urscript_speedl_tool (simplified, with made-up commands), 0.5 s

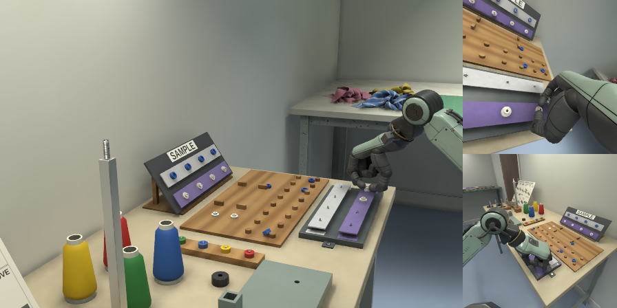R 341 443 1176, 0 100 0, -55 0 83, 5, tips 22 36 129, 25 69 131, 8 52 80, -13 50 71. Camera 1272, 0 28 96, 100 1 0

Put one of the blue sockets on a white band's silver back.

speedl(in_tool([0.013, 0.063, -0.036, 0.00, 0.00, 0.05]), a=5)
rq_move(208)
set_thumb([0.000, -0.017, 0.000])
set_index([-0.004, 0.027, -0.002])
set_middle([-0.002, -0.001, 0.018])
set_ring([0.000, -0.002, 0.015])
